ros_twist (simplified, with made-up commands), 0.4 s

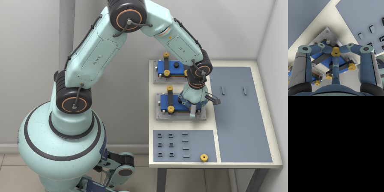R 385 59 50, 0 0 -100, -94 -35 0, 20, tips 0 -19 132, 16 9 133, -16 8 132. Base. Camera 194 -843 1209, 0 64 -77, 100 -1 -1

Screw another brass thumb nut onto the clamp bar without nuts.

twist: {linear: {x: -0.001, y: 0.000, z: 0.016}, angular: {x: 0.00, y: 0.00, z: 0.15}}
gripper: {position: 0.030}
thumb: {thumb_x: 0.000, thumb_y: -0.025, thumb_z: 0.008}
index: {index_x: 0.027, index_y: 0.017, index_z: 0.009}
middle: {middle_x: -0.028, middle_y: 0.016, middle_z: 0.011}
cmd_vel: {linear: {x: 0.000, y: 0.000}, angular: {z: 0.000}}
